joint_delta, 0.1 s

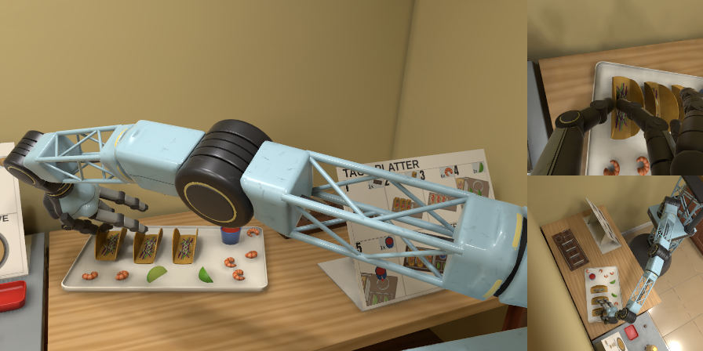R joints -53 79 -28 29 -8 68 151, 845 608 925, 48 -31 -82, -23 -95 23, 0, tips 0 -12 176, 30 111 167, 0 10 178, -30 111 167. Torso joints 529. Camera -207 509 1461, 89 -26 -37, -27 -96 4

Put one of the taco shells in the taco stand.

R493457498552497485485500t500503499i500501499m500495498r500501500
